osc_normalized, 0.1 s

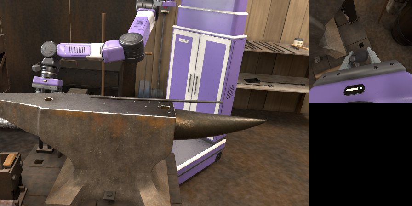R 912 28 204, 34 25 -91, 59 -81 0, 49. Camera 1384 1080 713, -69 -62 -37, -69 72 8

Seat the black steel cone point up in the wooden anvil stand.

[-0.001, -0.004, -0.052, 0.000, 0.000, 0.000, 0.29]
